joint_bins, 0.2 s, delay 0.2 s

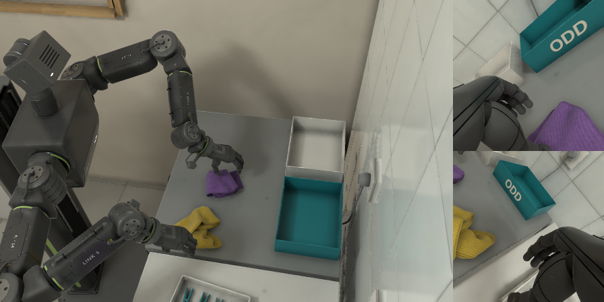R joints 98 92 -89 133 75 -66 36, 419 -322 132, 0 0 -100, 99 15 0, 44, tips 12 11 104, 18 67 105, 3 68 106, -10 68 102, -23 70 92. L joints 108 12 -117 102 57 -69 105, 543 -18 66, 10 1 -99, -99 -5 -10, 51, tips 13 -8 104, 18 -71 105, 3 -71 105, -11 -71 102, -23 -73 92. Torso joints 659. Base. Camera 617 -898 1160, -5 66 -75, 100 1 -6

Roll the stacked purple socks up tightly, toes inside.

128 128 128 128 128 127 128 140 128 128 128 128 128 128 128 128 128 128 128 128 128 128 128 134 113 114 137 123 121 157 151 128 130 128 128 128 128 128 128 128 128 128 128 128 128 128 127 128 128 128
